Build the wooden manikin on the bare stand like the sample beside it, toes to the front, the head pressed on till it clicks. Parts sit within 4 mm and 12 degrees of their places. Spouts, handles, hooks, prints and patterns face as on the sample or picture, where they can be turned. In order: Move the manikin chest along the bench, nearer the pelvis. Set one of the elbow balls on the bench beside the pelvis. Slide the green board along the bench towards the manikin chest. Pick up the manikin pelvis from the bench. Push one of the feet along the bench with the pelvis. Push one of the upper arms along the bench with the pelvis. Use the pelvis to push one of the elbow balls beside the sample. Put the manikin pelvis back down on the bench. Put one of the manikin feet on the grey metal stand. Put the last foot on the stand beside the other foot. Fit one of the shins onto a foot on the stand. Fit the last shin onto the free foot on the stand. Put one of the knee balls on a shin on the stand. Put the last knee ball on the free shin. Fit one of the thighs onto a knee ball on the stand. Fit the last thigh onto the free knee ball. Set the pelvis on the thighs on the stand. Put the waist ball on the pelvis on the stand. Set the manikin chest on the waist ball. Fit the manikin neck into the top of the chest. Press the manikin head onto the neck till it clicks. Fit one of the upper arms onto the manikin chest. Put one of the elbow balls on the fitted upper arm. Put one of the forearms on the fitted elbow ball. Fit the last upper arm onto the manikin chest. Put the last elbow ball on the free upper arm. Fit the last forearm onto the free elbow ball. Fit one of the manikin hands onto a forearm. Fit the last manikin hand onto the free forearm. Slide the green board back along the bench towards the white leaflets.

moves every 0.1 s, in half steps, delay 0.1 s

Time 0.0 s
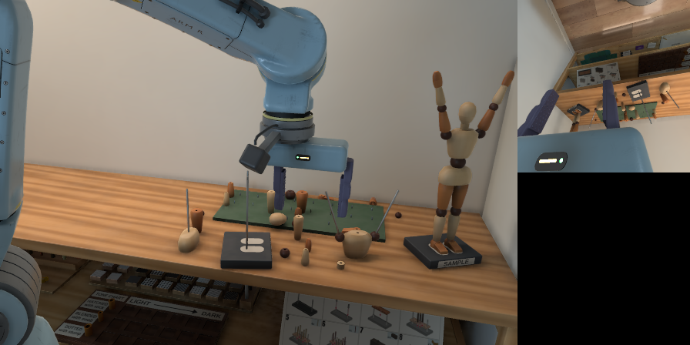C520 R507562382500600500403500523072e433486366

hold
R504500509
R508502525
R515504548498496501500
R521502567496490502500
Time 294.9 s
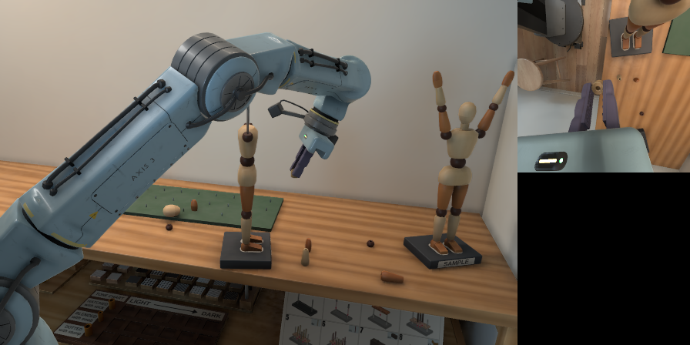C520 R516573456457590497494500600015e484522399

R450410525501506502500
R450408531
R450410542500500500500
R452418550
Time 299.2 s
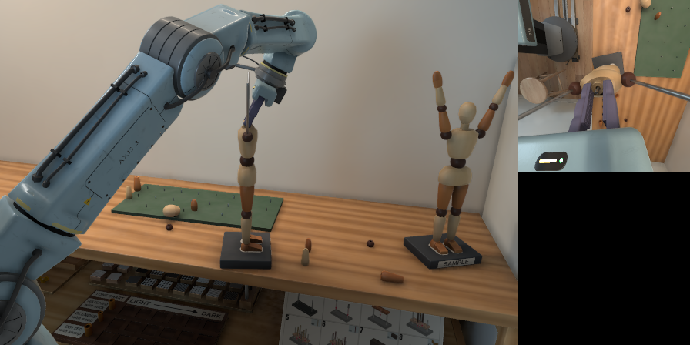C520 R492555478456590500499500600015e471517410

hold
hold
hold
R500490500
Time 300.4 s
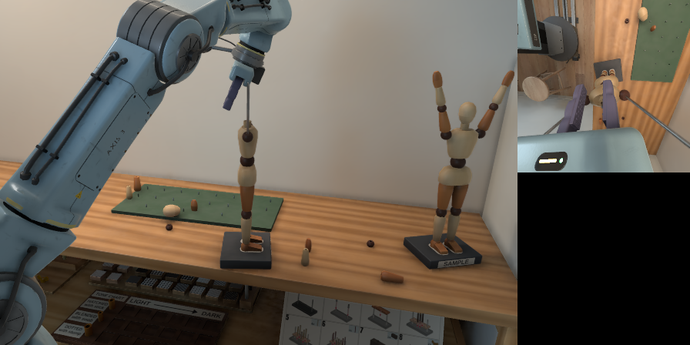C520 R479547479462592499496500600026e464511408

R416558526502488469500
R423564534502486467500
R428568541503486466500
R433572547505486465500
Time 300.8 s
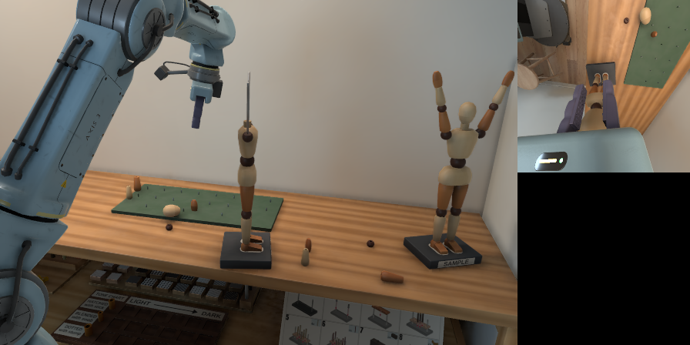C520 R461560485484599498486500599026e452503408

R439572551507486465500
R447576556507486465500
R452578561509486464500e466526553
R458578565510486466500
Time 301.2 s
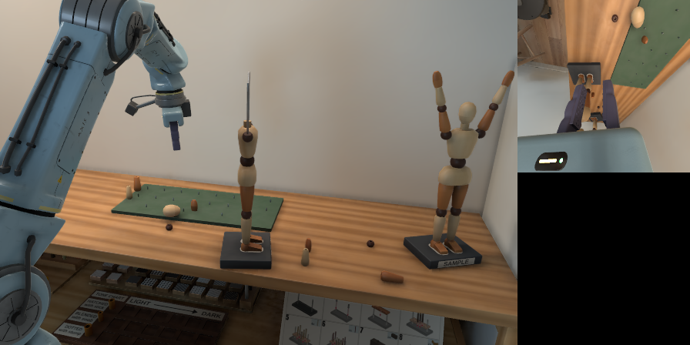C520 R449577497511599502476500597026e442505416

R463580567510486468500
R470580569510486468500
R475582571510486468500
R481584569510488472500
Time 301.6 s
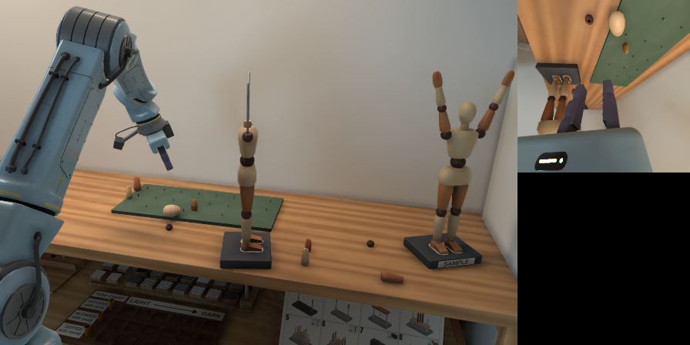C520 R441594512533593512466500594026e433513430

R485586563509492479500
R492582549507494486500
R499570533503496492500
R502550516e500536526
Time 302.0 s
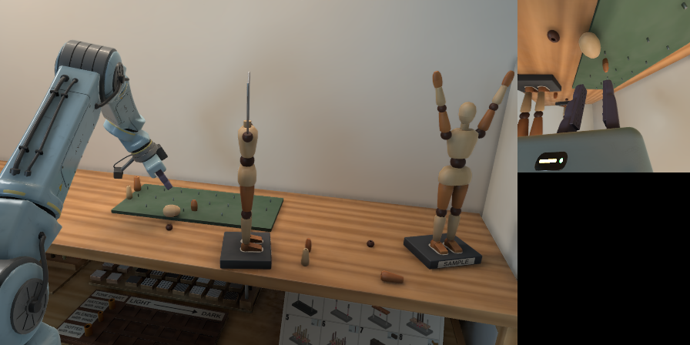C520 R438612524544587520460500592026e425526443

R502534506e504522516
R503522501e503512507
R502514499e500508504
Re501504502
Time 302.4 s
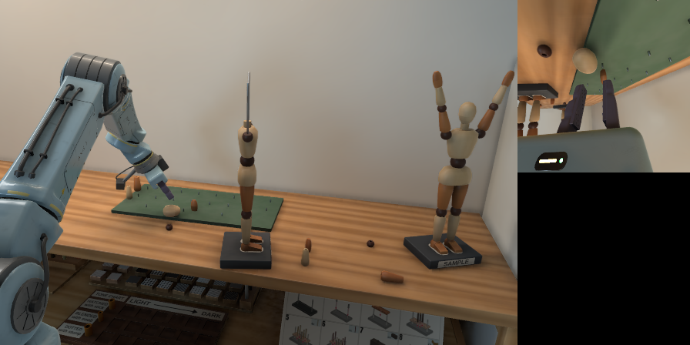C520 R438619525545587520460500592026e424532447

R500502500
R500500500
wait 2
R500500500502500499520
hold
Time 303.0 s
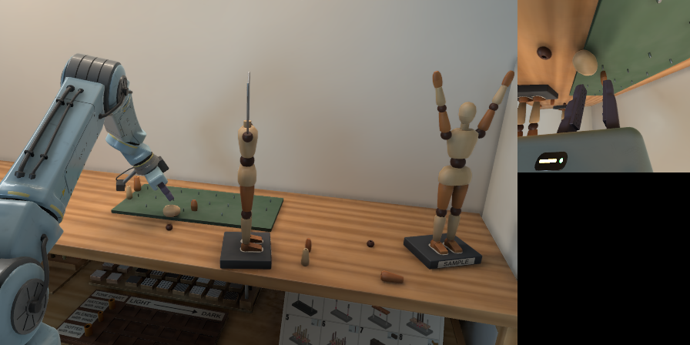C520 R438619525545587520460500592026e425533447

hold
hold
hold
hold
R500506500
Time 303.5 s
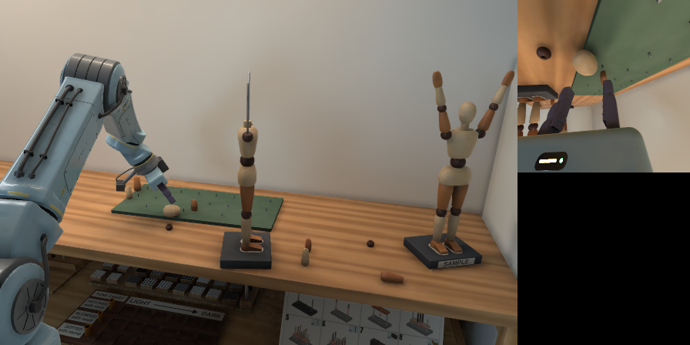C520 R438619525545587520460499592046e424532447

R502518499
R501530497
R501540497
R501538497
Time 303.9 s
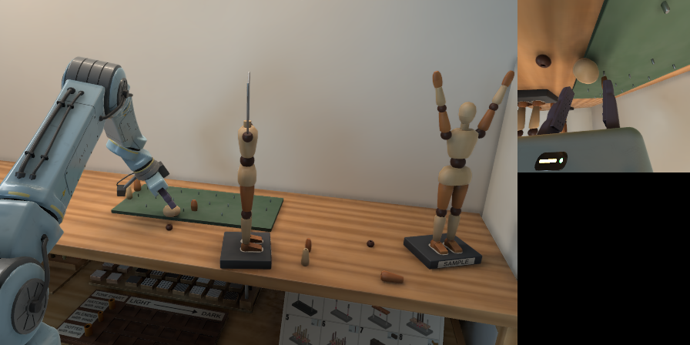C520 R438624525545587520460499592046e424534448

R503528497
R502516495
R502510495
R501506497
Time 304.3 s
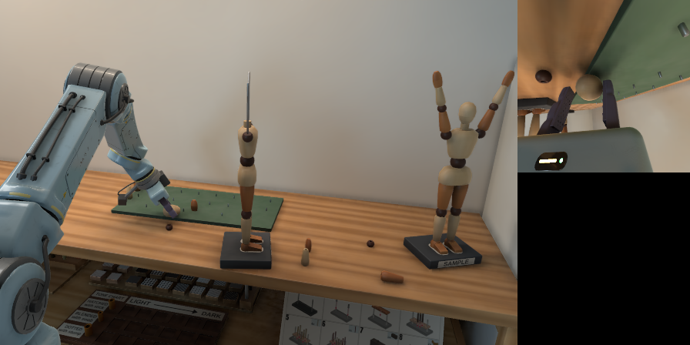C520 R439629524545587520460499592046e424537449

hold
hold
hold
R500500500500502500460
R500500500500500500460
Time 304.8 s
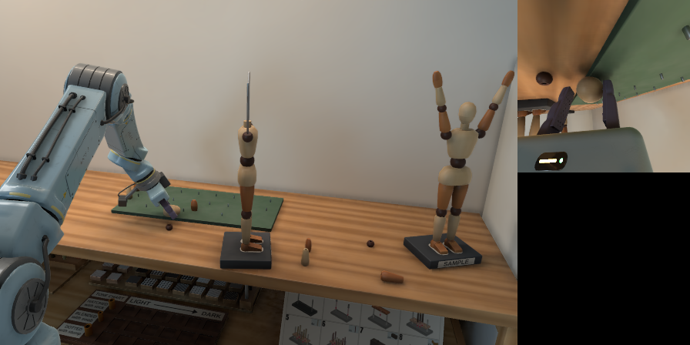C520 R439630524545587520460499592046e424537449

R500500500499500498460
R500500500500500500465
R500500500500500500500
hold
